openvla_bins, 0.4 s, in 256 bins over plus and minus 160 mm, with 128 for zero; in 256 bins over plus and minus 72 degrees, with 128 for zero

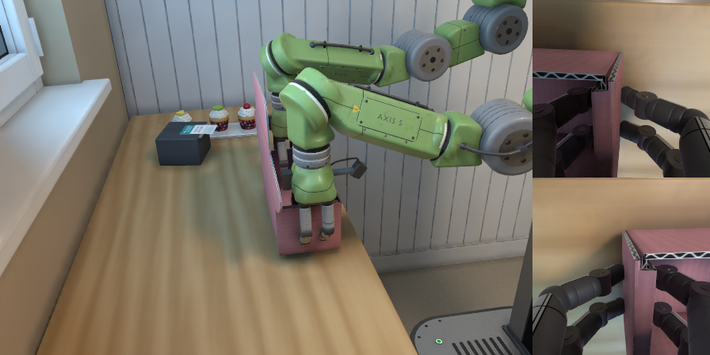R 52 -13 1065, 7 91 42, 12 41 -90, 3, tips 18 -2 142, 18 18 142, -18 17 142, -18 -2 142. L 81 102 841, 6 86 51, 13 50 -86, 4, tips 18 4 142, 18 -15 142, -18 -16 141, -18 4 141. Base. Camera 1326, -6 -88 -46

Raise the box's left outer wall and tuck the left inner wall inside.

128 128 127 128 128 128 0 128 128 128 128 128 128 128 128 128 128 128 128 128 128 127 128 128 128 0 128 128 128 128 128 128 128 128 128 128 128 128 152 94 140
